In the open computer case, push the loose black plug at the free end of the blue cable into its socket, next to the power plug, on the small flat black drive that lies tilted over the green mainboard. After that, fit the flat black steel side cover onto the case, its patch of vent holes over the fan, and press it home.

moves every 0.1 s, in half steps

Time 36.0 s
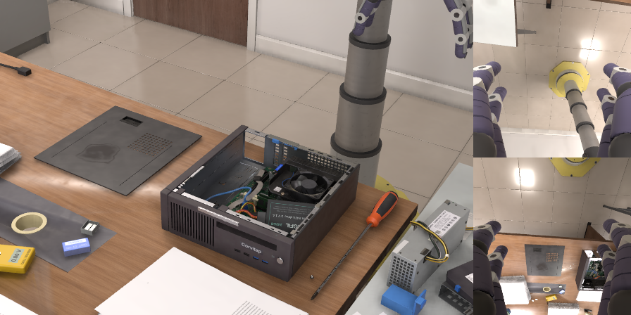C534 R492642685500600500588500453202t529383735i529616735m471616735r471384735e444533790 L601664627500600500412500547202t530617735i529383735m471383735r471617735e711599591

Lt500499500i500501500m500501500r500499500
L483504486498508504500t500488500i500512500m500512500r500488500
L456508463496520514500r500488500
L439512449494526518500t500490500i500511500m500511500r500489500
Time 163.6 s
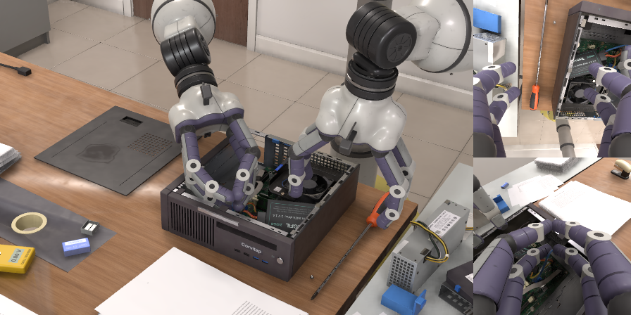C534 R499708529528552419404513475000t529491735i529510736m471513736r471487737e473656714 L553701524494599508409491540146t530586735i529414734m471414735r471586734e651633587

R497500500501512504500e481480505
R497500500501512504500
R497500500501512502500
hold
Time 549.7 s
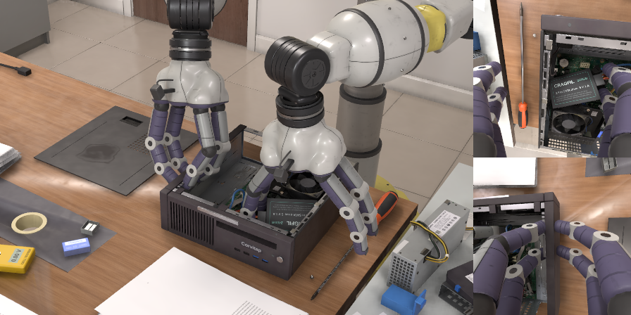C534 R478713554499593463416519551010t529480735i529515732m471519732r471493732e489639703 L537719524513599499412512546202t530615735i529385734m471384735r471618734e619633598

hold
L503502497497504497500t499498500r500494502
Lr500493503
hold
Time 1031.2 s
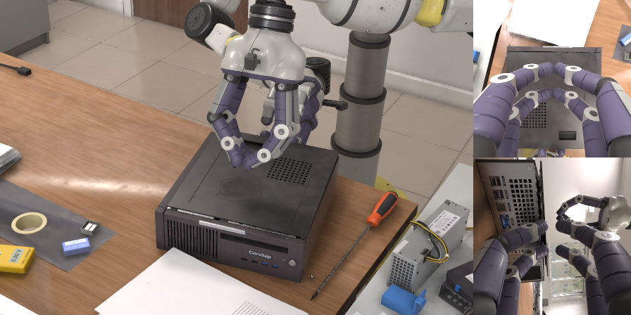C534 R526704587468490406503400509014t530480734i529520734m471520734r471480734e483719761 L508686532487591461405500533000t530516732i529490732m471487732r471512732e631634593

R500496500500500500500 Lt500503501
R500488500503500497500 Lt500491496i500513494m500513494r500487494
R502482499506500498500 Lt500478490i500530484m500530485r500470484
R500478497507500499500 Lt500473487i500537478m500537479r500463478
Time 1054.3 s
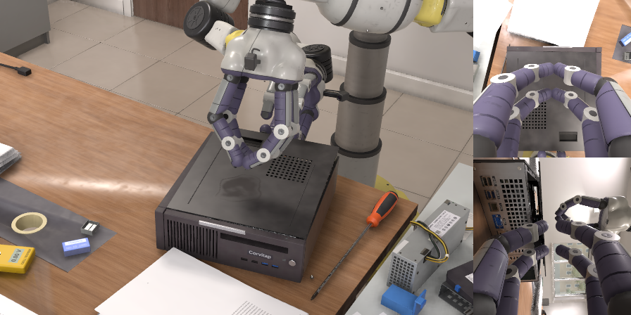C534 R526700586468496405502400504013t529481735i529520734m471520734r471481734e482718759 L508686532487591461405500533000t530514731i529493731m471489731r471510731e631634593

hold
hold
R500502500 Lt500490496i500513494m500513494r500487494
R500504500497500500500 Lt500478490i500530484m500530485r500470485
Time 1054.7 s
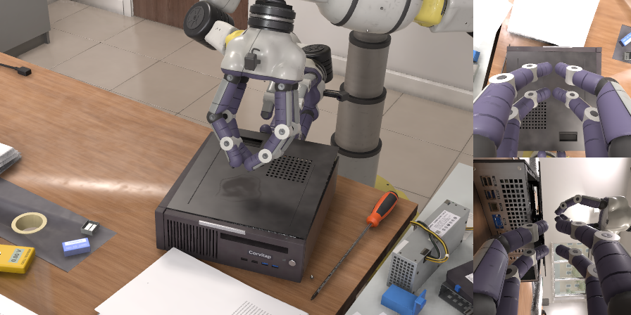C534 R526700586468496405502400504013t529481735i529520734m471520734r471481734e483718759 L508686532487591461405500533000t530515732i529490732m471488732r471511732e631634593

R501506502t501503498 Lt500473487i500537478m500538479r500463479
R501506502496500501500 Lt500481490i500528484m500529485r500471484
R501504502e496500501 Lt500488494i500520490m500521490r500479490
R501506502t500503499 Lt500494496i500512494m500512494r500487494
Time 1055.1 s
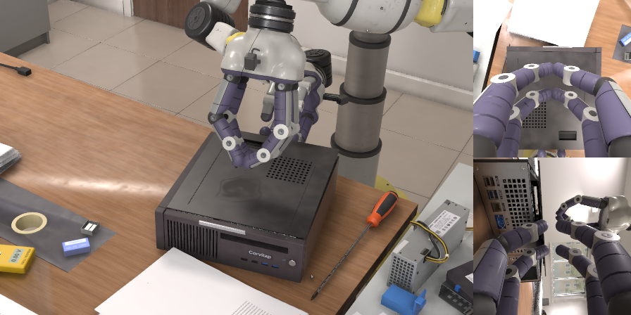C534 R526702587468494406502400506014t530480734i529520734m471520734r471481734e483719760 L508686532486591461405500533000t530512731i529493731m471490731r471509731e631634593

R501506502498500501500 Lt500499499i500504498m500504498r500496498
R501506502 Lt500505502i500495502m500496502r500504502
R501502502497500500500 Lm500496502r500505502
R500500500 Li500496502
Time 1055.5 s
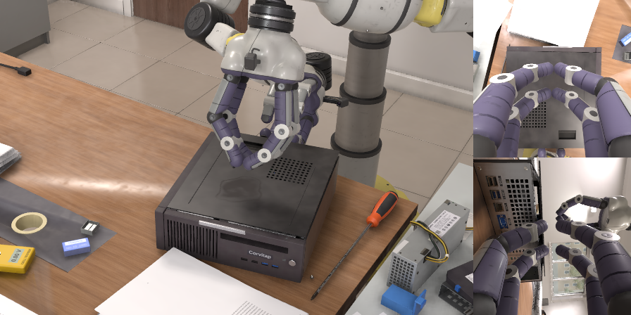C534 R526703587468493406503400507014t530480734i529520734m471520734r471481734e483719760 L508686532486591461405500533000t530516732i529490732m471487732r471511732e631634593

Lt500490496i500514494m500514494r500486494
Lt500477490i500531484m500531484r500469484
Lt500474486i500537478m500537479r500463478
Lt500481490i500527484m500528485r500472484
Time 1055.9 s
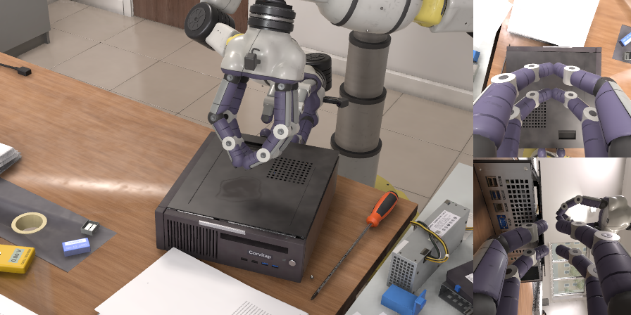C534 R526703587468492406502400507014t530480734i529520734m471520734r471481734e483719760 L508686532486591461405500533000t530512731i529493731m471490731r471509731e631634593

Lt500488494i500519490m500519490r500480490
Rt499504499 Lt500494497i500511495m500511495r500488495
Lt500500499i500503499m500503499r500497499
Lt500505501i500494502m500495502r500505502
hold
Rt500503499 Li500496502
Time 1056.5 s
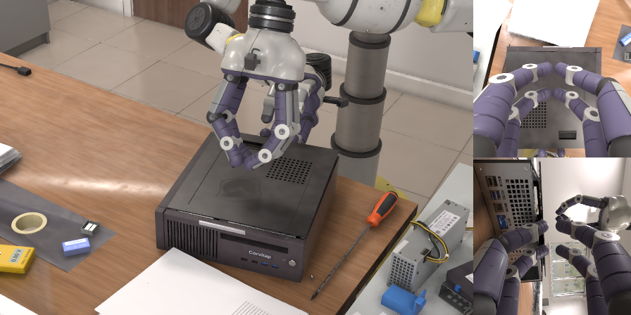C534 R526703587468492406502400507013t529481734i529520734m471520734r471481734e483719760 L508686532487591461405500533003t530517732i529488733m471485733r471513733e631634593

Lt500493498i500510496m500510496r500490496
Lt500480492i500527487m500527487r500473487
Rt501502499 Lt500472487i500539477m500538478r500462478
Lt500480491i500529484m500529485r500471484
Lt500487494i500521489m500521490r500479489
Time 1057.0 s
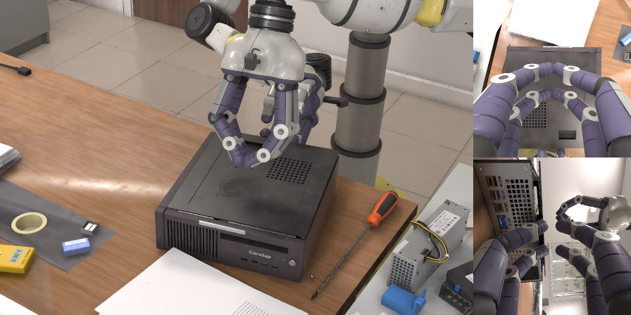C534 R526703587468492406502400507014t530480735i529520734m471520734r471481734e483719760 L508686532487591461405500533000t530512731i529492731m471489731r471509731e631634593

Lt500493497i500513494m500513494r500488494
Lt500499499i500505498m500504498r500496498
Lt500504502i500496502m500496502r500504502
Lt500505501i500495502m500495502r500504502
hold
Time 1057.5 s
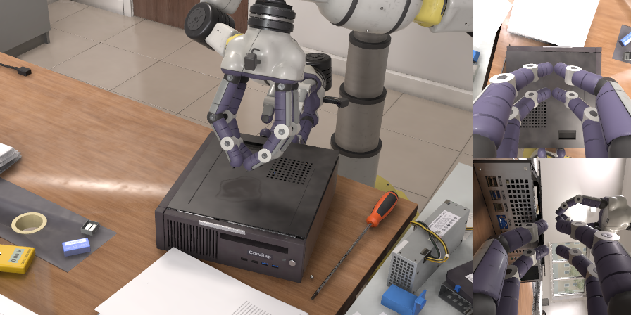C534 R526703587468492406502400507014t530480735i529520734m471520734r471481734e483719760 L508686532487591461405500533002t530517733i529489733m471486733r471513733e631634593

Rt499503499 Lt500494498i500508497m500508497r500492497
Lt500481492i500526487m500526488r500475487
Lt500472487i500539478m500539479r500461478
Lt500477488i500533480m500534481r500466481
R500500500 Lt500484492i500525486m500525487r500475487
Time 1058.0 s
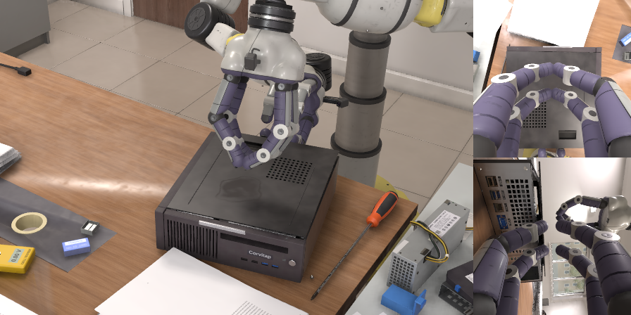C534 R526703587468492406502400507014t529480735i529520734m471520734r471481734e483719760 L508686532487591461405500533000t530512731i529493732m471490731r471509731e631634593

R500502500 Lt500490495i500517492m500517492r500483492
R500504500498500501500 Lt500496498i500509496m500509496r500491496
Rt501503499 Lt500502500i500501500m500501500r500499500
R498502501497500500500 Lt500505501i500495502m500495502r500504502
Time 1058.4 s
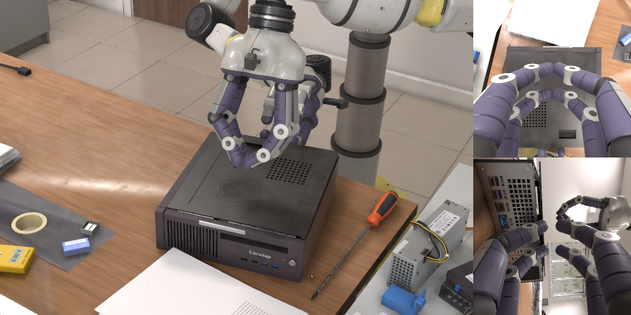C534 R526703587468492406503400508014t529480735i529520734m471520734r471481734e483719761 L508686532487591461405500533000t530514732i529492732m471489732r471510732e631634593

R498502501 Lr500504501
R500504500 Lt500499499i500501499m500502498r500498498
R500504500498500501500 Lt500485494i500520490m500521490r500479490
Lt500474488i500536480m500536481r500464481
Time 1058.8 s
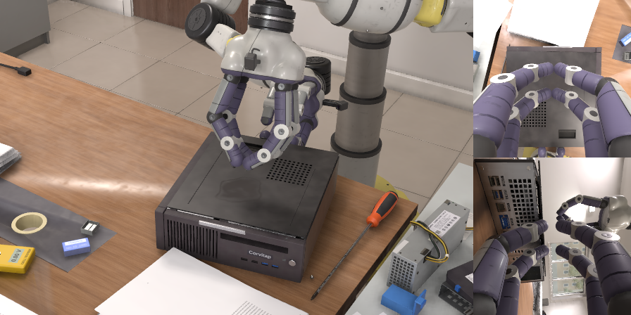C534 R526704587468491406503400509014t530480735i529520734m471520734r471481734e483720761 L508686532487591461405500533000t530514731i529493731m471489731r471510731e631634593

R500500500 Li500533480m500534481r500467481
Lt500484492i500525486m500525487r500475487
Lt500490495i500517492m500517492r500483492
Lt500496498i500509496m500509496r500491496
Rt499502498 Lt500502500i500501500m500501500r500499500
Rt499502498 Lt500505502i500494502m500496502r500505502
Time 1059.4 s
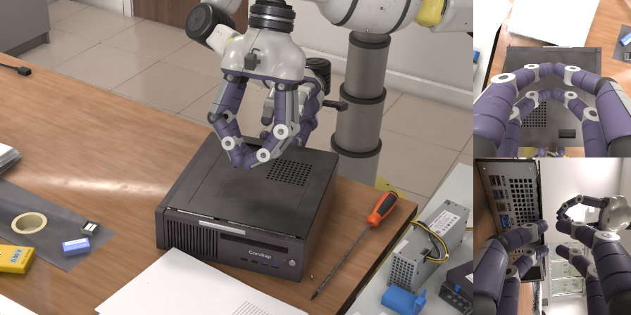C534 R526704587468490406504400509014t530480734i529520734m471520734r471481734e484720761 L508686532487591461405500533000t530514731i529493732m471488731r471510731e631634593

Rt499503499
Lt500502501
Lt500489496i500515494m500515494r500485494
Lt500477490i500532484m500531484r500469484
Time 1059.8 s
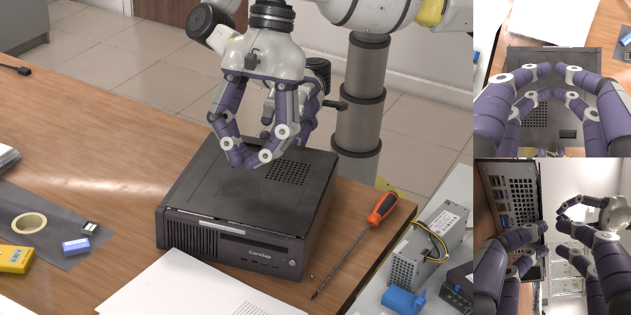C534 R526704587468490406503400509014t529480734i529520734m471520734r471481734e484720761 L508686532487591461405500533000t530515732i529491732m471488732r471511732e631634593

Rt501502499 Lt500473486i500537478m500537478r500463478
Lt500480490i500529484m500529484r500471484
Lt500487493i500521489m500521489r500479489
Lt500493496i500513494m500513494r500487494
Lt500499499i500504498m500505498r500495498
Lt500504501i500496502m500497501r500503501
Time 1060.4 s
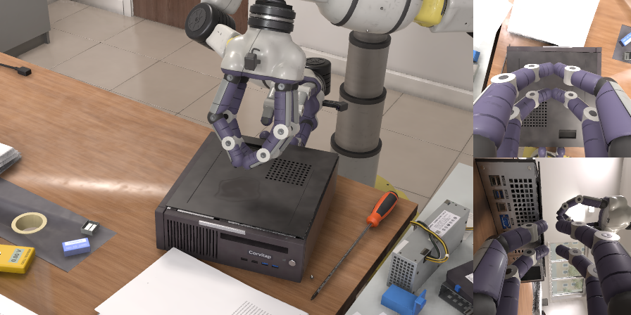C534 R526704587468490406504400509014t530480734i529520734m471520734r471481734e484720761 L508686532487591461405500533000t530514731i529493731m471489731r471509731e631634593

Rt500503499 Lt500504501i500494502m500496502r500505502
Rt500503500 Lt500503501
Lt500490496i500513494m500514494r500486494
Lt500477490i500531484m500531484r500469484
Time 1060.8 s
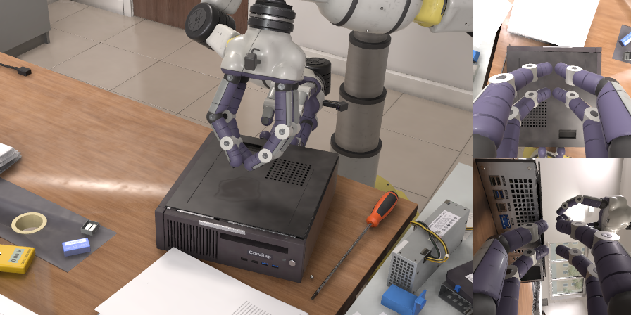C534 R526704587468490406504400509014t530480735i529520734m471520734r471481734e484720761 L508686532487591461405500533000t530515731i529491732m471488732r471511732e631634593

Lt500474487i500537478m500537478r500463478
Lt500480490i500530483m500531483r500469483
Lt500486493i500522488m500522488r500477488
Lt500492496i500514493m500514493r500485493
Rt499502499 Lt500498498i500506497m500506497r500494497
Lt500504501i500498501m500498501r500502501
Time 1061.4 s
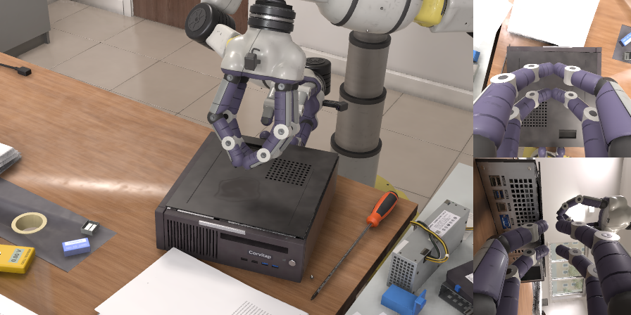C534 R526704587468490406503400509014t529480735i529520734m471520734r471481734e483720761 L508686532487591461405500533000t530514731i529492731m471489731r471510731e631634593

Lt500505502i500495503m500496502r500505502
Rt500502499
Lt500494498i500508497m500509497r500491497
Lt500480492i500526486m500526487r500473487
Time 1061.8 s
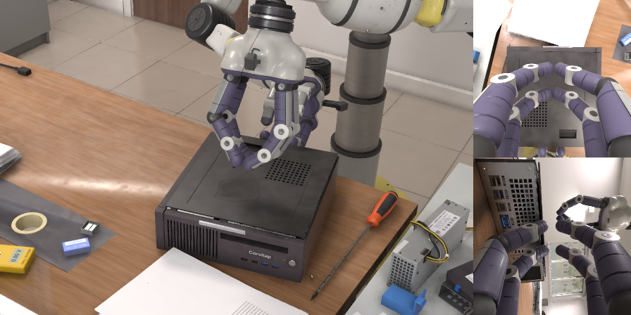C534 R526704587468490406503400509014t529480735i529520734m471520734r471481734e483720761 L508686532487591461405500533000t530514731i529492732m471489732r471510732e631634593

Lt500471486i500539477m500538478r500462478
Rt501502499 Lt500478489i500531482m500531482r500469482
Lt500485493i500523488m500523488r500477488
Lt500491496i500515492m500515493r500485493
Lt500497498i500507497m500507497r500494497
Lt500503501i500499501m500498501r500502501
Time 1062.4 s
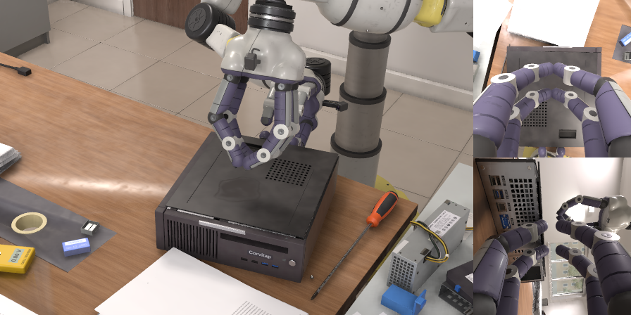C534 R526704587468490406504400509014t530480735i529520734m471520734r471481734e483720761 L508686532487591461405500533000t530513731i529492732m471489731r471510731e631634593

Lt500505501i500495502m500495502r500505502
hold
Lt500494497i500508496m500509496r500491496
Lt500481492i500526486m500527487r500473487
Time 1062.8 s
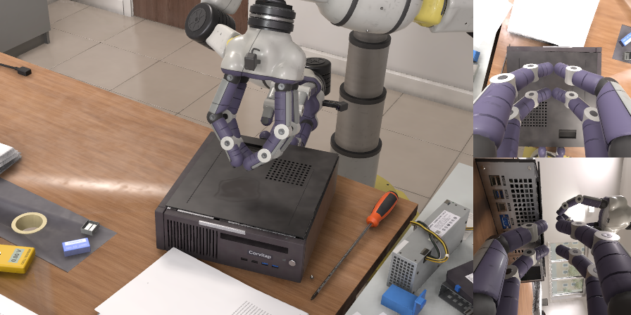C534 R526704587468490406504400509014t530480735i529520734m471520734r471481734e484720761 L508686532487591461405500533000t530514731i529492732m471489731r471510731e631634593

Lt500472487i500539477m500538478r500462478
Lt500478490i500531483m500531483r500469483
Rt499503498 Lt500485493i500524488m500523488r500477488
Rt499503498 Lt500492496i500516493m500515493r500485493
Rt499503499 Lt500497499i500508497m500507497r500494497
Lt500503501i500499501m500498501r500502501
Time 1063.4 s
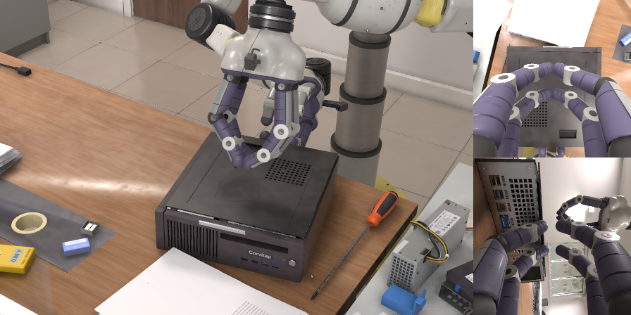C534 R526704587468490406504400509014t529480734i529520734m471520734r471481734e484720761 L508686532487591461405500533000t530513731i529492732m471489731r471510731e631634593

Lt500505501i500496502m500496502r500505502
Rt501503499
Lt500499500i500501500m500501500r500499500
Lt500486495i500519491m500519492r500481492
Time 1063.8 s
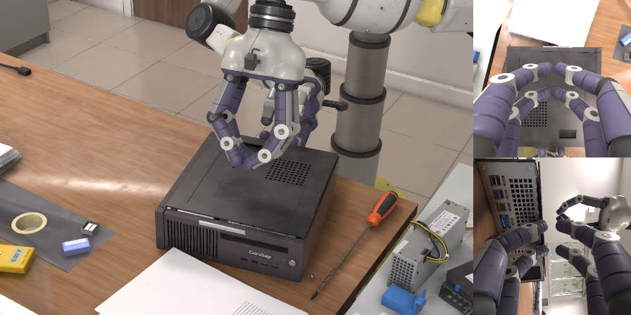C534 R526704587468490406503400509014t530480734i529520734m471520734r471481734e484720761 L508686532487591461405500533000t530515732i529490733m471487732r471512732e631634593

Lt500475489i500534481m500534482r500465482
Lt500474487i500536478m500537479r500463479
Lt500481491i500528484m500529485r500471485
Lt500488494i500521489m500521490r500480490
Lt500494496i500512494m500512494r500488494
Rt500503499 Lt500500499i500504498m500504498r500496498
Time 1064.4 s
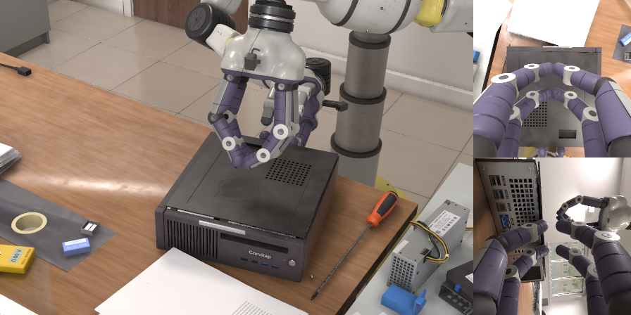C534 R526704587468490406504400509014t530480734i529520734m471520734r471481734e484720761 L508686532487591461405500533000t530513731i529492732m471489731r471509731e631634593

Rt500503499 Lt500505501i500495501m500495501r500504501
Rt500503499 Lr500504501
Rt500503500 Li500496501m500497501
Lt500491497i500513495m500513495r500487495
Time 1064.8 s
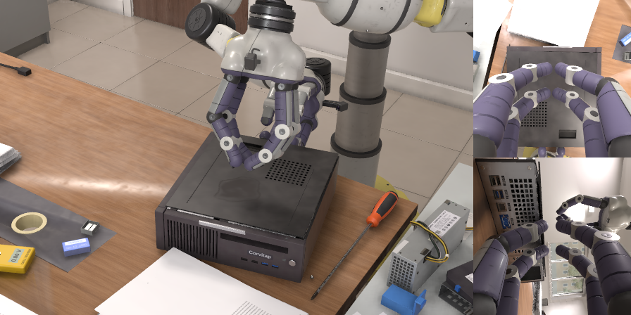C534 R526704587468490406504400509014t530480735i529520734m471520734r471481734e484720761 L508686532487591461405500533003t530517732i529488733m471485732r471513732e631634593

Lt500478491i500530485m500530486r500471486
Lt500473487i500537478m500538479r500463479
Rt499502499 Lt500480490i500529484m500530484r500471484
Lt500487493i500521489m500521489r500479489
Lt500493496i500513494m500513494r500487494
Rt500502499 Lt500499499i500505498m500505498r500495498
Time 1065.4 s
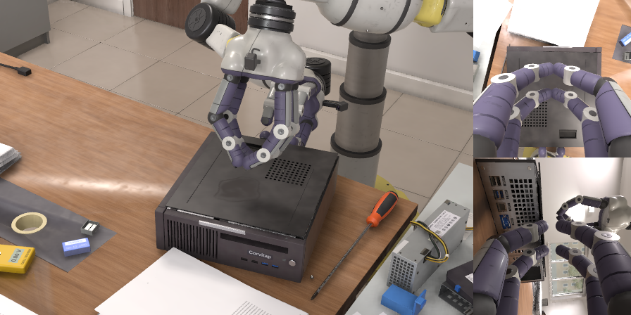C534 R526704587468490406503400509014t529481735i529520734m471520734r471481734e483720761 L508686532487591461405500533000t530513731i529493732m471489731r471509731e631634593

Lt500504501i500496501m500497501r500503501
Lt500505501i500495502m500496501r500505501
Lm500497501r500504501
Rt501502499 Lt500493498i500509497m500509497r500491497
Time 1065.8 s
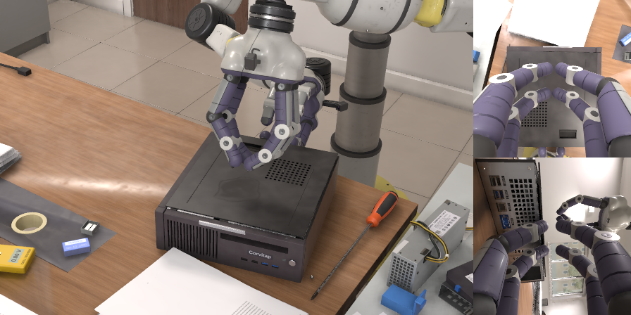C534 R526704587468490406503400509014t529480735i529520734m471520734r471481734e483720761 L508686532487591461405500533004t530518732i529489733m471486732r471513732e631634593

Lt500480492i500526487m500526488r500473487
Lt500471486i500538477m500538478r500462478
Rt500502499 Lt500478490i500531482m500531483r500469483
Lt500485493i500523488m500523488r500477488
Lt500491496i500515493m500515493r500485493
Lt500497498i500507497m500506497r500493497
Lt500503501i500499501m500498501r500502501
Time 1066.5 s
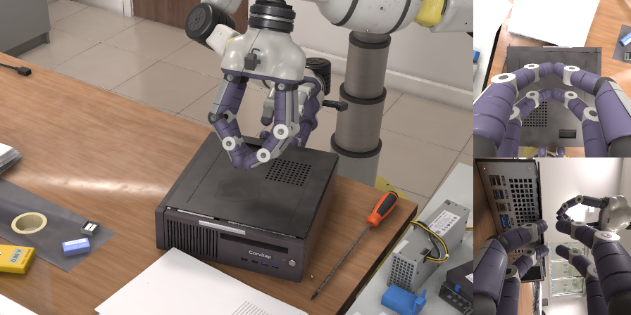C534 R526704587468490406504400509014t530480735i529520734m471520734r471481734e484720761 L508686532487591461405500533000t530513731i529492732m471489731r471509731e631634593

Lt500505501i500495502m500495502r500505502
hold
Lt500498499i500502499m500503499r500497499
Lt500485494i500520490m500521491r500479491
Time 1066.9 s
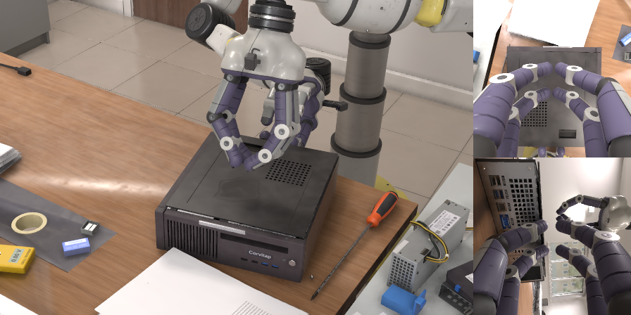C534 R526704587468490406504400509014t530480735i529520734m471520734r471481734e484720761 L508686532487591461405500533002t530517732i529489733m471486733r471513732e631634593

Lt500474488i500536480m500536481r500464481
hold
Lt500484492i500525487m500525487r500475487
R498500501 Lt500490495i500516492m500517492r500484492
Lt500496498i500508496m500508496r500492496
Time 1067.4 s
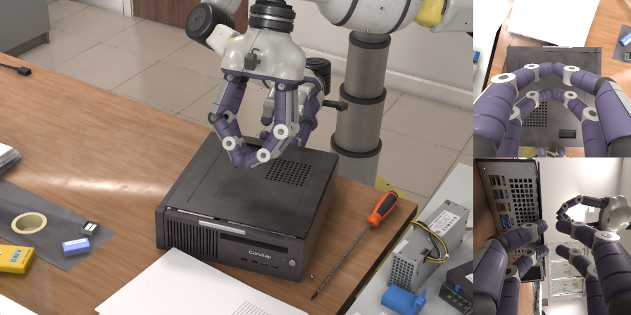C534 R526704587468490406504400509015t530480735i529520734m471520734r471481734e483720761 L508686532486591461405500533000t530512731i529492732m471489731r471509731e631634593

R498498501 Lt500502500i500500501m500501500r500501500
R498498501 Lt500505502i500495502m500496502r500504502
Rt499503498 Lt500504501
Li500497501r500502501
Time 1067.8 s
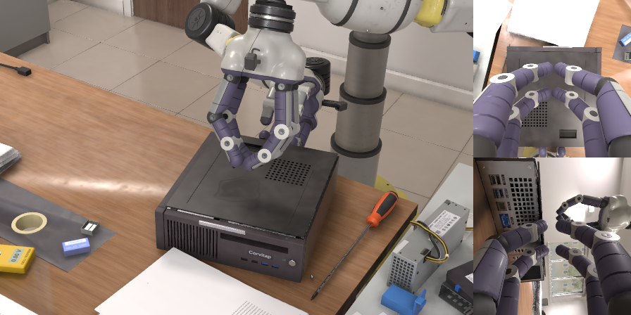C534 R526704587468490406503400509015t530480735i529520734m471520734r471481734e483720761 L508686532486591461405500533002t530517732i529489733m471486733r471513733e631634593

Rt499504499 Lt500488495i500516492m500516492r500484492
Lt500476489i500533482m500532482r500467482
Lt500474488i500536479m500536479r500464479
Rt500503499 Lt500482491i500527485m500527485r500473485
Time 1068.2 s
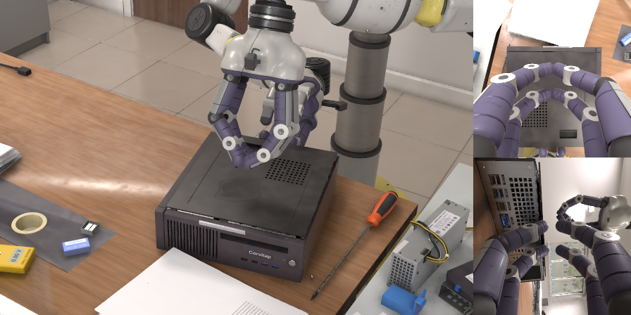C534 R526704587468490406503400509014t529481734i529520734m471520734r471481734e483720761 L508686532487591461405500533000t530512731i529492731m471490731r471509731e631634593

Lt500489495i500519491m500519491r500481491
Rt501502499 Lt500495497i500511495m500511495r500489495
Lt500501500i500503499m500503499r500498499
Lt500506501i500495502m500495502r500505502
hold
Lt500501500i500499500m500501500r500499500
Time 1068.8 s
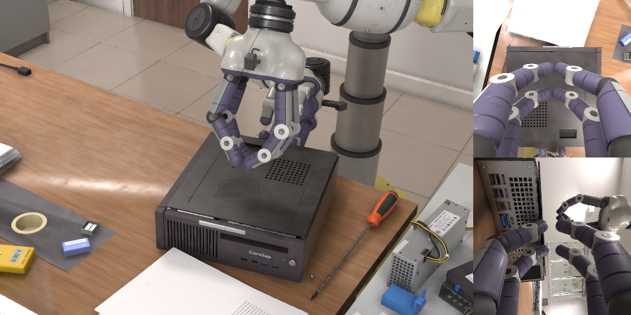C534 R526704587468490406504400509014t530480735i529520734m471520734r471481734e483720761 L508686532487591461405500533003t530517732i529489733m471486732r471513732e631634593

Lt500486495i500519491m500519491r500481491
Lt500474489i500535481m500535482r500465482
Lt500475488i500534480m500535480r500465480
Lt500482492i500526486m500527486r500473486
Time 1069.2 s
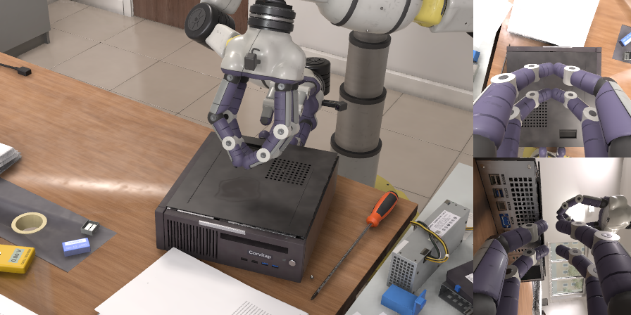C534 R526704587468490406504400509014t530480735i529520734m471520734r471481734e483720761 L508686532486591461405500533000t530512731i529493731m471489731r471509731e631634593

Lt500489495i500518491m500519491r500482491
Lt500495497i500510495m500511495r500490495
Lt500501499i500502499m500502499r500498499
Lt500505502i500494503m500495502r500505502
hold
Li500496502r500503501
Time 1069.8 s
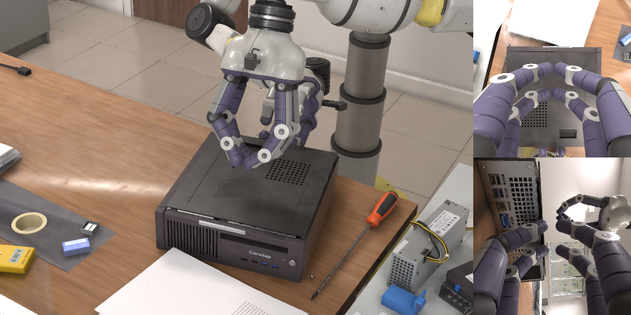C534 R526704587468490406504400509014t530480735i529520734m471520734r471481734e483720761 L508686532487591461405500533003t530517733i529489733m471486732r471513732e631634593

Lt500488495i500516492m500516493r500484493
Lt500476489i500533482m500533483r500467483
Lt500474487i500536478m500537479r500463479
Lt500481490i500528484m500529484r500472484
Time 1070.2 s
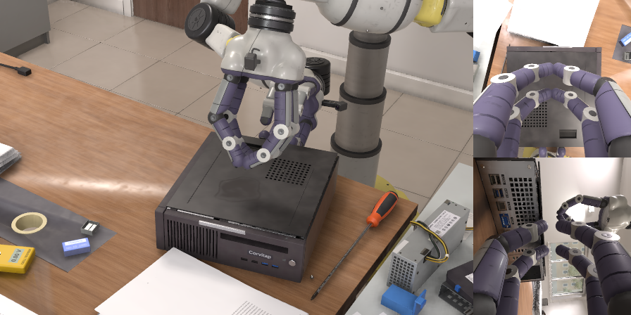C534 R526704587468490406504400509014t530480735i529520734m471520734r471481734e483720761 L508686532487591461405500533000t530512731i529493731m471490731r471509731e631634593

Lt500488494i500520490m500521490r500480490
R500500500t499503499 Lt500494496i500512494m500512494r500488494
R500502500t499503499 Lt500499499i500504498m500504498r500496498
R500502500497500500500t500503499 Lt500505502i500495503m500496502r500504502
R500502500t500503500 Lm500496502r500504502
Lt500503501i500496502
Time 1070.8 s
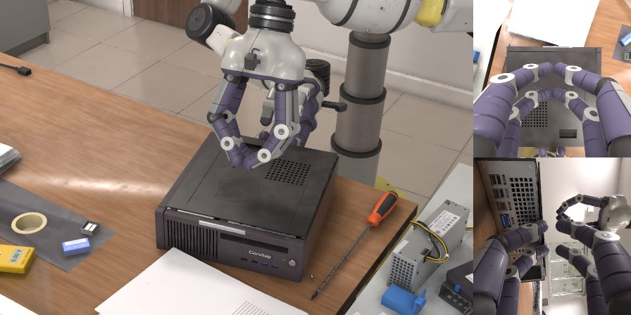C534 R526705587468489406504401510014t529481735i529520734m471520734r471481734e484720762 L508686532487591461405500533002t530517733i529489733m471486732r471512732e631634593

R500502500 Lt500491496i500512494m500513494r500488494
Rt500502499 Lt500478490i500530484m500530485r500471485
R500502500 Lt500473487i500537478m500537479r500463479
R500502500498500501500t501501499 Lt500480490i500529484m500529484r500470484
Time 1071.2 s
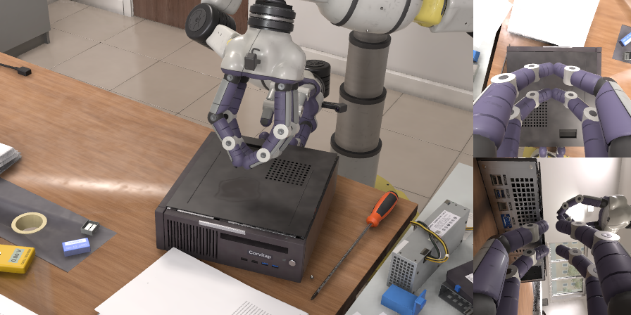C534 R526705587468489406503401510012t529482735i529520734m471520734r471481734e484720762 L508686532487591461405500533000t530512731i529493731m471490731r471509731e631634593

R500502500t501500499 Lt500487493i500521489m500521489r500479489
R500504500 Lt500493497i500513494m500513494r500487494
Rt500499500 Lt500499499i500505498m500505498r500495498
Lt500504501i500496501m500497501r500503501
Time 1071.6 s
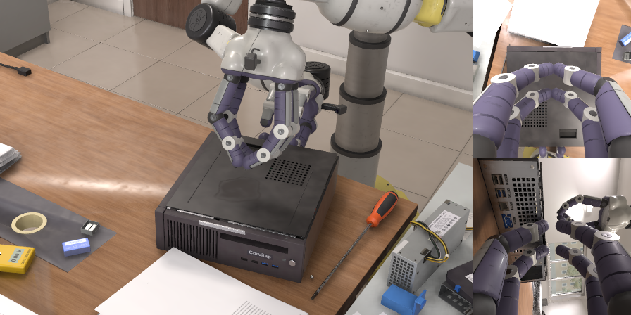C534 R526706587468488406504401511012t530482734i529520734m471520734r471481734e484720762 L508686532487591461405500533000t530513731i529492732m471489731r471510731e631634593

Lt500505501i500495502m500495502r500504502
Rt500499500
Lt500491497i500512495m500512495r500488495
Lt500478491i500529485m500530485r500471485
